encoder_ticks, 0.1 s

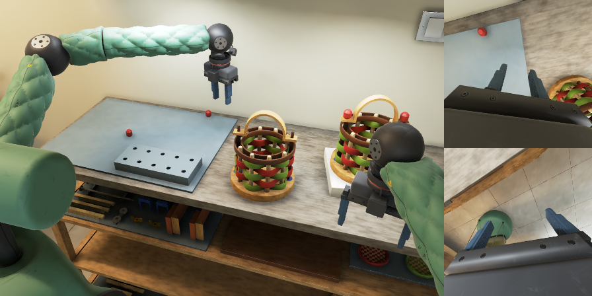R joints 116 83 -87 123 -71 112 -136, 525 -486 138, 0 0 -100, 0 -100 0, 110. L joints 120 28 -109 83 114 -87 40, 866 92 145, 6 0 -100, -20 -98 -2, 46. Torso joints 353. Camera -93 -517 718, 70 44 -57, 53 -85 -1
3373,2991,1058,3445,1243,3325,498,110,3417,2362,812,2994,3340,1053,2502,46,353

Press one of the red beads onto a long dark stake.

3373,2991,1058,3445,1243,3325,498,110,3407,2379,783,2974,3326,1074,2566,46,353
